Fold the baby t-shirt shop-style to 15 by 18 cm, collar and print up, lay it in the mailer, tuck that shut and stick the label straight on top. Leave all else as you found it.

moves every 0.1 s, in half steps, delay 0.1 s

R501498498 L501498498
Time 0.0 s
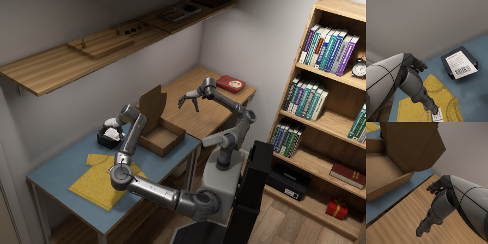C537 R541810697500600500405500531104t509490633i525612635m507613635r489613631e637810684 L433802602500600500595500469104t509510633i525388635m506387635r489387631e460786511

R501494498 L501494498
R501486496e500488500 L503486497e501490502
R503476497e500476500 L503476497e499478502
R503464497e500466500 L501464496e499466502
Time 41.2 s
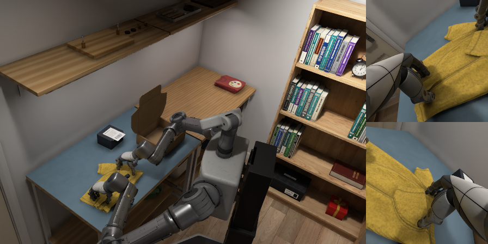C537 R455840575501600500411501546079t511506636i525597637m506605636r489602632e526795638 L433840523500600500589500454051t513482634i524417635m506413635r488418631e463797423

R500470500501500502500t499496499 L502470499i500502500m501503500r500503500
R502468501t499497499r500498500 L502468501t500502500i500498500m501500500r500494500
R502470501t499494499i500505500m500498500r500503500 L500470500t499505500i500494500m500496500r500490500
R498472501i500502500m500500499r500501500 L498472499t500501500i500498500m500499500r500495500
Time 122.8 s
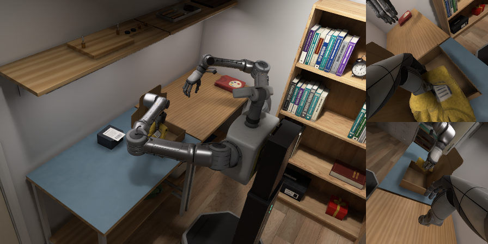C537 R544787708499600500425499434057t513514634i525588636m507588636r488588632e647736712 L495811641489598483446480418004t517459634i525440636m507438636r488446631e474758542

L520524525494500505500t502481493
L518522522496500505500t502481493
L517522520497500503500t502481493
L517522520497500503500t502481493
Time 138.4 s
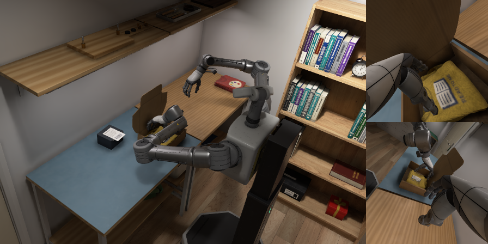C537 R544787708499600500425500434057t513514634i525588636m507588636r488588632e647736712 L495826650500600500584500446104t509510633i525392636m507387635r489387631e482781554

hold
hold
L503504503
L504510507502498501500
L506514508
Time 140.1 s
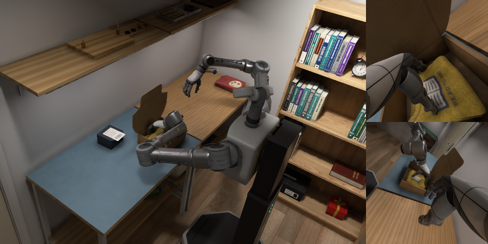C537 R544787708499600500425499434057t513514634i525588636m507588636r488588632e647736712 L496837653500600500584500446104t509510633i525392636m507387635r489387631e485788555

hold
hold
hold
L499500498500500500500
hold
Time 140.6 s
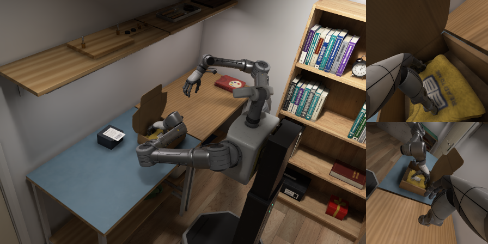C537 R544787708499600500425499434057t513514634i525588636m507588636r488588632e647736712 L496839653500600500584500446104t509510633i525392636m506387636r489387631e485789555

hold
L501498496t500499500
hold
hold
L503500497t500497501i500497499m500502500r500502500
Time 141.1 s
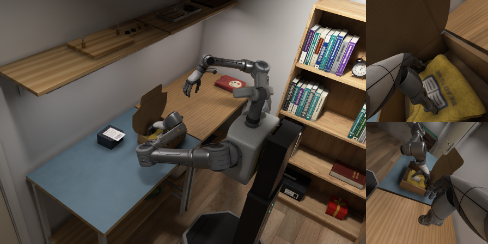C537 R544787708499600500425499434057t513514634i525588636m507588636r488588632e647736712 L496839653500600500584500446104t509510633i525392636m506387636r489387631e485789555

Lt501496502r500503500
L504498495m500500499r500504500
L504498495t500488502i500501500m500501500r500504500
L506500495t501476503i500508502m500506501
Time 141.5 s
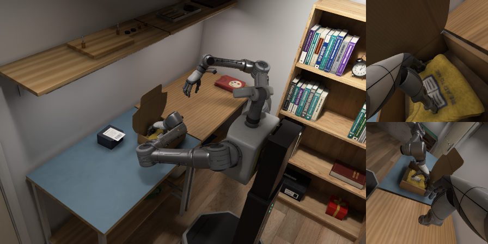C537 R544787708499600500425499434057t513514634i525588636m507588636r488588632e647736712 L497839653500600500584500446101t509508634i525393636m506389636r489390631e485789555

L506500495t501462501i499515503m500510501
L506500495t501462498i499515502m500511501
L504502495t500470496i499512501m500508500r500502500
L504504495t500475492i500515498m500516498r500504500
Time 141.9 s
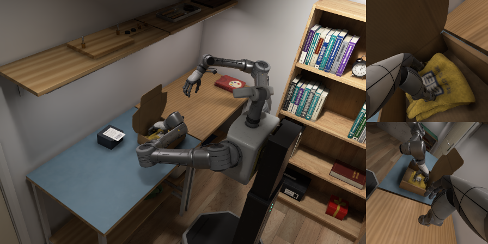C537 R545787708499600500425499434057t513514634i525588636m507588636r488588632e647736712 L498838652500600500584500446060t514478637i524407639m506398636r489392631e485789555

L504502495t500483492i500518494m500520497r500507500
Lt498497497i500509495m500513498r500509501e499494504
Lt499500500i500509496m500514499r500511501
Lt498504502i501503499m500508500r500511500
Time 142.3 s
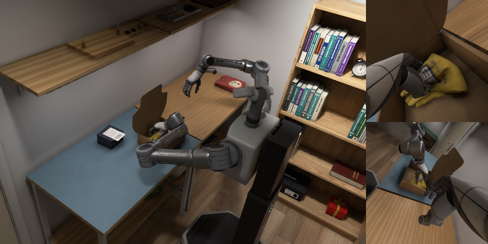C537 R544787708500600500425499434057t513514634i525588636m507588636r488588632e647736712 L499839652500600500584500446022t517459630i524425635m506417634r489401631e485789555

Lt498505502i501502500r500511500
Lt498507502i501498501m500501501r500511500
Lt498506502r500511500
Lt499505502i500498501r500511500
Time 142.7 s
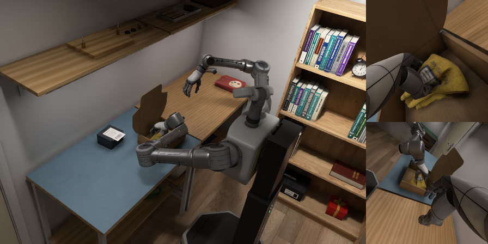C537 R544787708499600500425499434057t513514634i525588636m507588636r488588632e647736712 L499839652500600500584500446023t516464632i525426635m506424635r489415632e485788555

Lr500511500
Lt499504501i500499500m501500500r500507500
Lt497513502i500491501m501491501r500494501
Lt495528501i500478501m500480501r500479501
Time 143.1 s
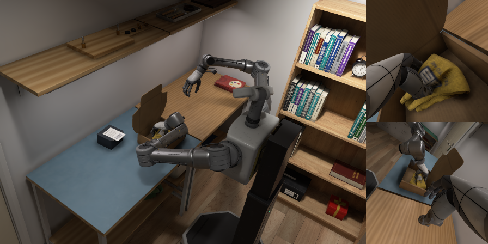C537 R544787708499600500425499434057t513514634i525588636m507588636r488588632e647736712 L499838652500600500584500446026t516467633i525424635m506424635r489426632e485788555

Lt495533500i500473500m500479501r500472500
Lt495530498m500481499
Lt497522497r500488498
Lt498514497
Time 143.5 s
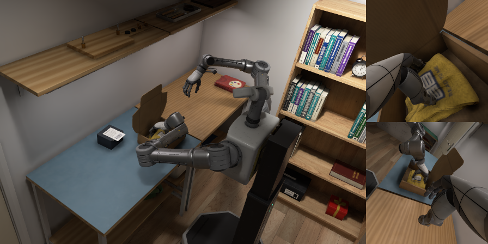C537 R544787708499600500425499434057t513514634i525588636m507588636r488588632e647736712 L499838652500600500584500446082t511497634i525398636m507401636r489399632e485788555

Lt499508498
hold
Lt500500501
Lt500498501
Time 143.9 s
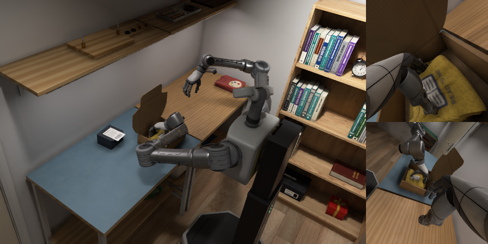C537 R544787708499600500425499434057t513514634i525588636m507588636r488588632e647736712 L499839652500600500584500446099t509511632i525396636m507396635r489395631e485789555

Lt500497501
Lt501491501i500502500m500502500r500504500
Lt501486502i500505500m500503500r500506500
Lt501483502i500506501m500504500
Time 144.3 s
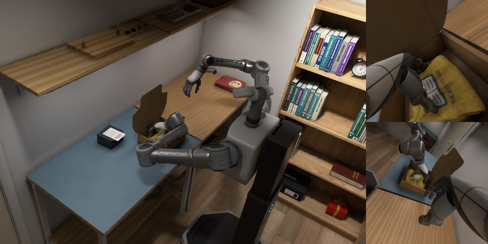C537 R544787708499600500425499434057t513514634i525588636m507588636r488588632e647736712 L499839652500600500584500446095t509508633i525396636m507396635r489396631e485789555

Lt500488501m500504500r500504500
Lt500494500i500502500r500504500
Lt499499500r500504500
Lm500501500r500503500
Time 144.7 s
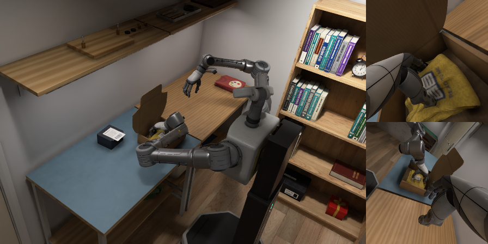C537 R544787708499600500425499434057t513514634i525588636m507588636r488588632e647736712 L499838652500600500584500446077t511495634i525402636m507401635r489403631e485788555

Lm500502500r500503500
Lt500500499m500501500
Lt500501499
hold
Lt500499500m500501500r500502500
Li500501499
hold
Li500501500m500502500r500501500
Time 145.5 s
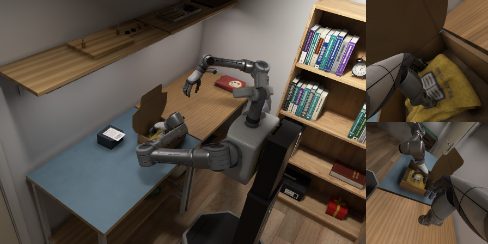C537 R544787708499600500425499434057t513514634i525588636m507588636r488588632e647736712 L499839652500600500584500446077t511496634i525403635m507404635r489408631e485788555

Lt500498500i500501500r500502500
Lt500499500r500501500
Lt500502500i500497500m500497500r500495501
Lt499507500i500491500m500491500r500488501
Lt498509500i500488500m500488500r500486500
Lt499509500r500488499
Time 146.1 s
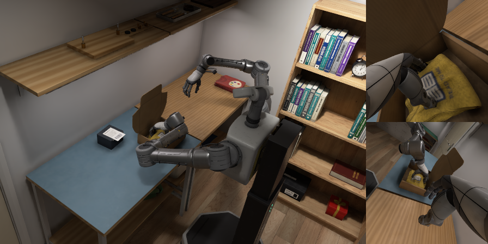C537 R544787708499600500425499434057t513514634i525588636m507588636r488588632e647736712 L499839652500600500584500446086t510500634i525398635m507399635r489400632e485788555

Lt499507500
hold
Lm500499500r500499500
hold
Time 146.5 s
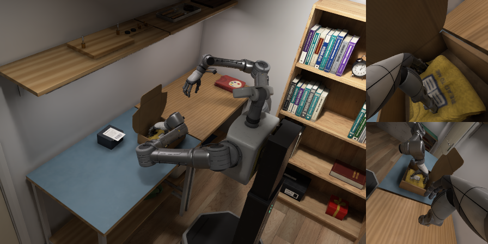C537 R544787708499600500425499434057t513514634i525588636m507588636r488588632e647736712 L499839652500600500584500446100t509508634i525391635m507392635r489391631e485788555

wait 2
Lt500500499
Lt500499499
hold
Lt500499500
L499496498
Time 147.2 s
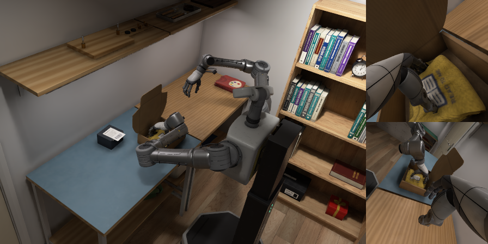C537 R544787708499600500425499434057t513514634i525588636m507588636r488588632e647736712 L499839652500600500584500446100t509508633i525391635m507392635r489391631e485789555

L498486499t500498501
L498478499
L498474499
L499472498
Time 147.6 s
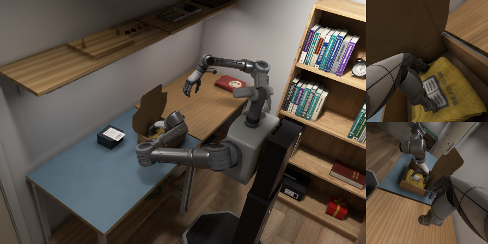C537 R544787708499600500425499434057t513514634i525588636m507588636r488588632e647736712 L498836652500600500584500446098t509506633i525391635m507392635r489391631e485787555

L501470498
L501468498t500499500i500501500m500501500r500501500
L499468496500502500500
L500468494500506500500r500502500
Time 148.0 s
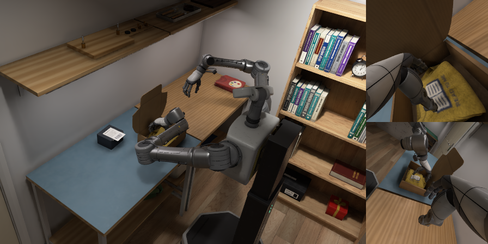C537 R544787708499600500425499434057t513514634i525588636m507588636r488588632e647736712 L498829652500600500584500446097t509505634i525392635m507392635r489392631e483784555

L501466490500508500500i500501500m500501500r500501500
L502464486500508500500t500498500i500502500m500502500r500502500
L501464482500508500500t500495501i500503501e487474488
L500462479500508500500t500499500i500501500m500501500
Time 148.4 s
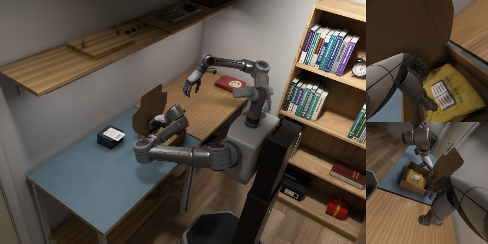C537 R544787708499600500425499434057t513514634i525588636m507588636r488588632e647736712 L498823650500600500581500442094t510504634i525394635m507394635r489393631e482781554

L501460477500508500500t500499500i500501500r500502500
L501460475498508499500t500494500i500504500m500502500r500503500
L502460473498508499500t500499500i500501500r500502500
L503458470500508500500t500499500i500501500m500501500r500502500
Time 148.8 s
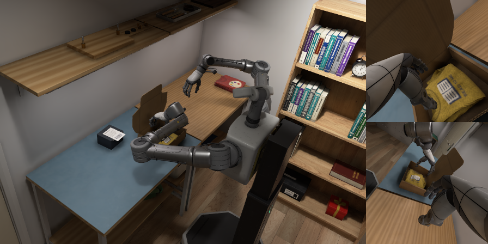C537 R544787708499600500425499434057t513514634i525588636m507588636r488588632e647736712 L498814645500600500577500436086t510499634i525397636m507395635r489396631e478775549

L501456467500508500500t500495500i500503500m500503500
L500462471500506500500t500500499i500501500
L501478482t500497500i500502500m500502500
L502492492t500503500i500499500
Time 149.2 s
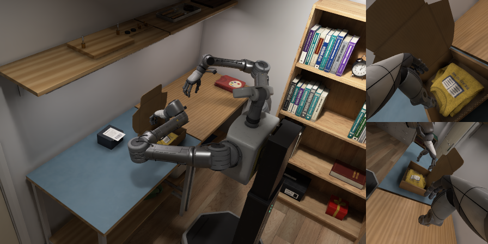C537 R544787708499600500425499434057t513514634i525588636m507588636r488588632e647736712 L498807640499600501574501433083t511497634i525399636m507398635r489397631e476772544

L501498498
hold
Li500499500
Lt502484503i501490497m500494501r500499500
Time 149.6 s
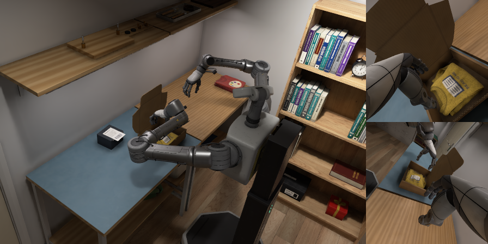C537 R544787708499600500425499434057t513514634i525588636m507588636r488588632e647736712 L499807640500600500574500433085t510500634i525398636m507398635r489397631e476771544

Lt508450500i502474491m500474498r499489498
Lt514422486i504455476m499459491r496467491
Lt517416467i503459473m498453481r494457483
Lt512444470m498463478r494466482
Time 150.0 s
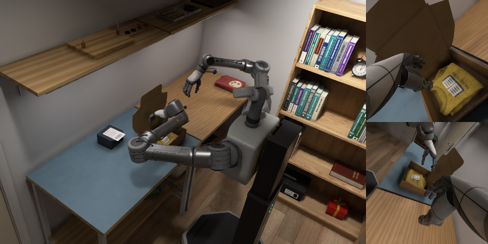C537 R544787708499600500425499434057t513514634i525588636m507588636r488588632e647736712 L499807640500600500574500433054t523426625i528355615m506356627r485366623e476771544

Lm499481486r496479484
Lm500496496r498495495
Li501505506m500512508r500504504
Lt500503499i502515514m500571521r502544522
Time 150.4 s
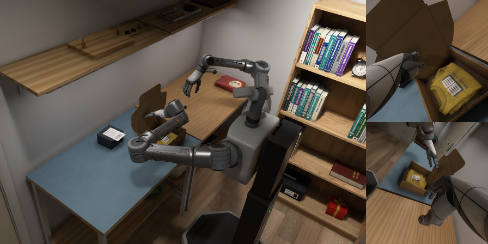C537 R544787708499600500425499434057t513514634i525588636m507588636r488588632e647736712 L499807640500600500574500433040t529399605i529346606m505339615r481348610e476771544

Lt498511498i503527521m501611487r506595504
Lt498514498m501597450r507602456
Lt498513498i501514508m501547437r505564437
Lt499507500i500511505m500509467r502516450
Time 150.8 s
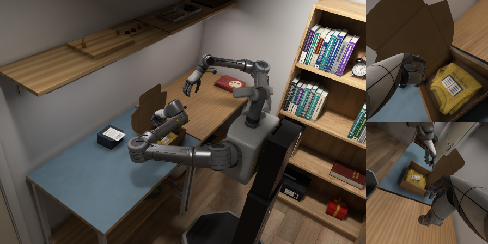C537 R544787708499600500425499434057t513514634i525588636m507588636r488588632e647736712 L499807640500600500574500433000t528409602i532372627m506455593r488456596e476771544

hold
Lt500502502m500500497r500499493
L503502505
L507514525500496500500t500501500
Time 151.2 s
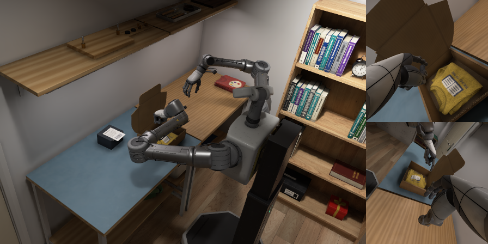C537 R544787708499600500425499434057t513514634i525588636m507588636r488588632e647736712 L499807640500600500574500433000t527414603i531381631m505457574r489459564e476771544

L512526543500492500500t500501499m501500497e517510549
L513532548500492500500
L514530546500492500500
L511530541502492501500m500500497
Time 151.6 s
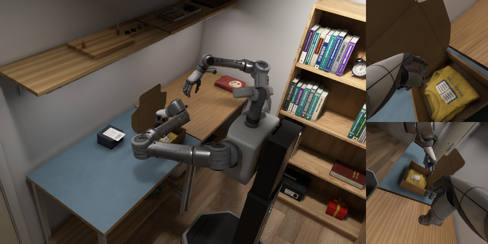C537 R544787709500600500425499434057t513514634i525588636m507588636r488588632e647736712 L501813650500600499578499438000t527414601i531381631m506457573r489459563e480774555

L510530536502490501500
L509532532502490501500
L507532527502492501500
L505532518502492501500m500500498
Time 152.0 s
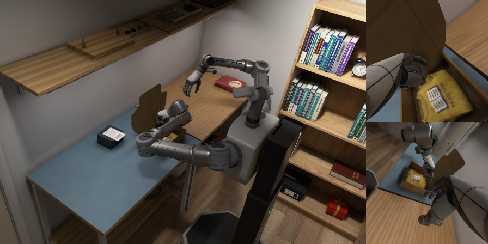C537 R544787708499600500425500434057t513514634i525588636m507588636r488588632e647736712 L503820657500600500582500442000t527415602i531381631m505457571r489459563e484777561

L503532511500492500500
L502536507
L501540504e508516502
L501542502502500501500
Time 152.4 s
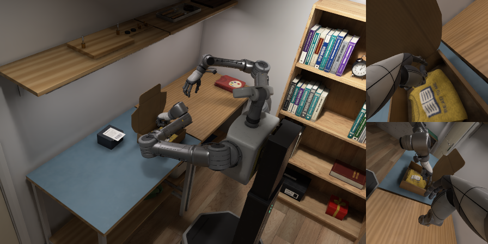C537 R544787708499600500425499434057t513514634i525588636m507588636r488588632e647736712 L503829660500600499584499446000t527415602i531381631m505457571r489459563e487783565

L502542501
L500540500
L500534500
L500522500
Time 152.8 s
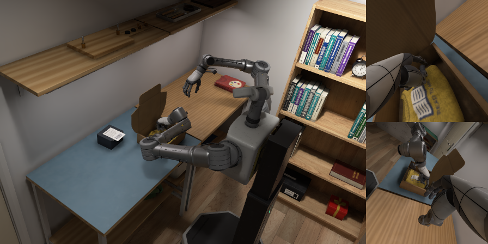C537 R544787708499600500425499434057t513514634i525588636m507588636r488588632e647736712 L503837661500600500584500446000t527415602i531381631m505457571r489459563e489787564

L499514498
L496506493
L494500486
L490498476
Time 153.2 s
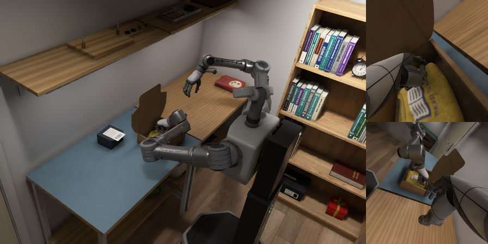C537 R544787708499600500425499434057t513514634i525588636m507588636r488588632e647736712 L502840660500600500584500446000t527415602i531381631m505457571r489459563e489788564

L488498471e486496477
L488498471
L491498474
L494498479
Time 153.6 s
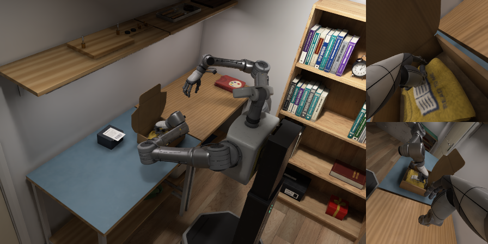C537 R544787708499600500425499434057t513514634i525588636m507588636r488588632e647736712 L500840655500600500584500446000t527415602i531381631m505457571r489459563e487788559

L499498481
L501498482
L504498480
L506498481
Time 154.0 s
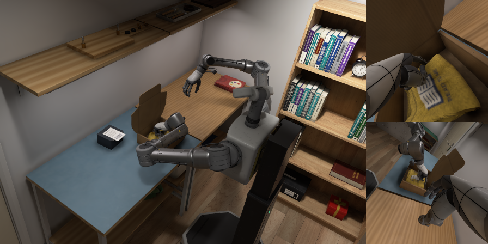C537 R544787708499600500425499434057t513514634i525588636m507588636r488588632e647736712 L500839651500600500584500446000t527415602i532381631m505457571r489459563e485789555

L510498482
L511498484
L510500486
L507500492
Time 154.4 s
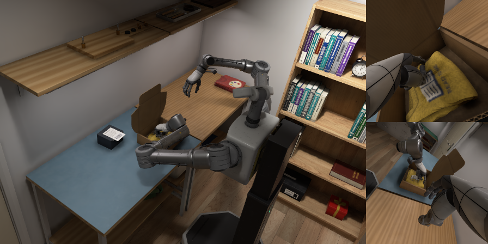C537 R544787708499600500425499434057t513514634i525588636m507588636r488588632e647736712 L502839648500600500584500446000t527415602i532381631m505457571r489459563e485789553

L504498495
hold
L501498498
hold
L498498499
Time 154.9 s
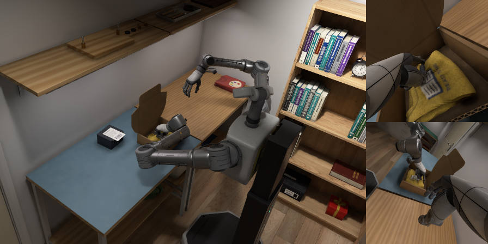C537 R544787708499600500425499434057t513514634i525588636m507588636r488588632e647736712 L502839648500600500584500446000t527415602i532381631m505457571r489459563e485790553

L487496502
L477496506
L477496506e495486503
L479496502
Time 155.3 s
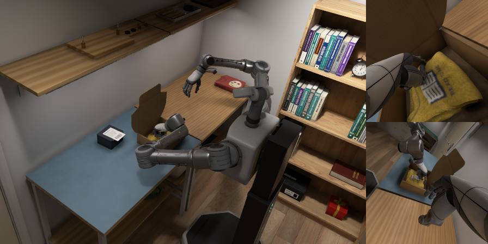C537 R544787708499600500425499434057t513514634i525588636m507588636r488588632e647736712 L498839649500600500584500446000t527415602i532381631m505457571r489459563e484788553

L479496494502498501500
L481498486
L483498478
L486498477
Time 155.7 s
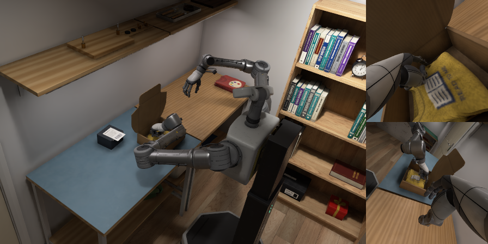C537 R544787708499600500425499434057t513514634i525588636m507588636r488588632e647736712 L495839648500600500585500447000t527415602i532381631m505457571r489459563e483788551

L496498480
L506500481
L513500483
L515498484
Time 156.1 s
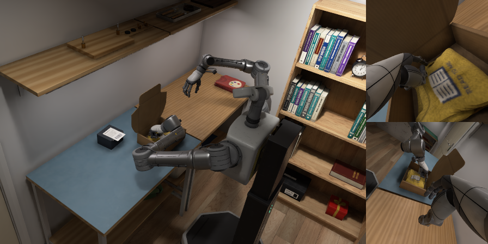C537 R544787708499600500425499434057t513514634i525588636m507588636r488588632e647736712 L495839644500600501585500447000t527415602i532381631m505457571r489459563e482788546

L514498488
L509498492
L498496499
L491494503
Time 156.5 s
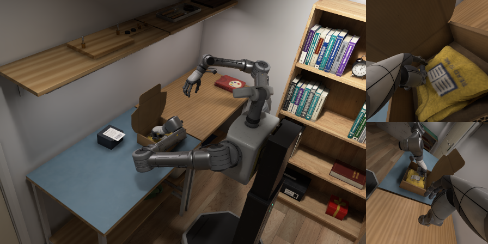C537 R544787708499600500425499434057t513514634i525588636m507588636r488588632e647736712 L496839642500600500585500447000t527415602i532381631m505457571r489459563e482789546

L488490507
L490486505
L496478501
L501470498e493478504
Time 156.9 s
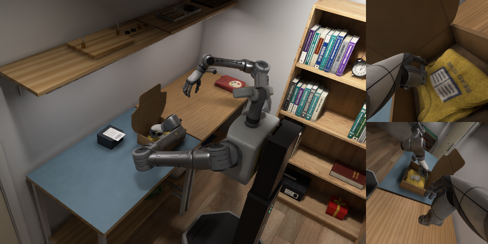C537 R544787708499600500425499434057t513514634i525588636m507588636r488588632e647736712 L494837644500600500585500447000t527415602i532381631m505457571r489459563e482788547

L501460496
L501452496
L504450495
L504450495
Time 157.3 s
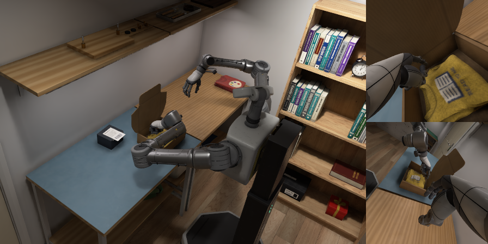C537 R544787708499600500425499434057t513514634i525588636m507588636r488588632e647736712 L494827643500600501585500447000t527415602i532381631m505457571r489459563e480782547

L506454493
L510460488
L514462481
L516462475e493478496
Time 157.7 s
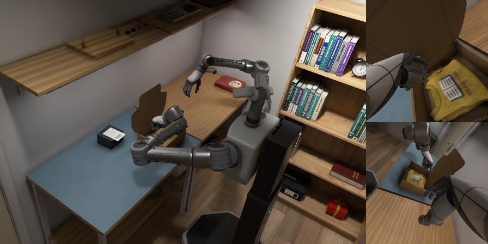C537 R544787708499600500425499434057t513514634i525588636m507588636r488588632e647736712 L496820642500600501585500447000t527415602i532381631m505457571r489459563e479779547

L519462472e492476493
L522464467
L527466464
L522470467e492470493
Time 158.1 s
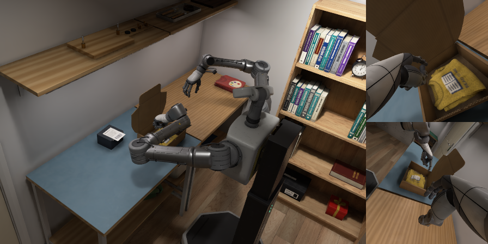C537 R544787708499600500425499434057t513514634i525588636m507588636r488588632e647736712 L501811635500600501585501447000t527415602i532381631m505457571r489459563e477774545

L513482479
hold
hold
L494480486499516502500
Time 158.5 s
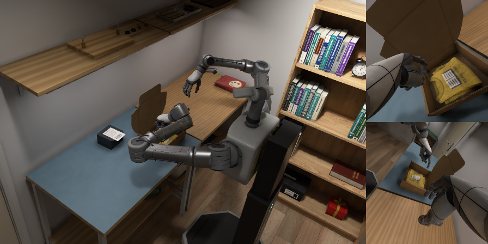C537 R544787708499600500425499434057t513514634i525588636m507588636r488588632e647736712 L502809633500600500585500447000t527415602i532381631m505457571r489459563e476771544

L488460469499530502500
L482452461501536502500
L482454461501538502500
L482456463501538504500
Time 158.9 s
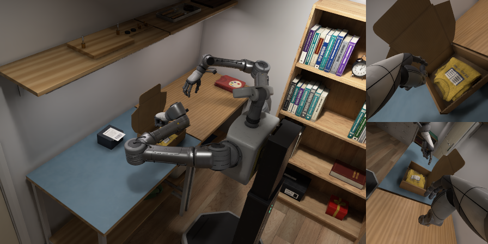C537 R544787708499600500425499434057t513514634i525588636m507588636r488588632e647736712 L500802627498600501572502430000t527415602i532381631m505457571r489459563e473766535

L481460465501536502500
L481462467501536502500
L481462467501536502500
L481464465499536504500
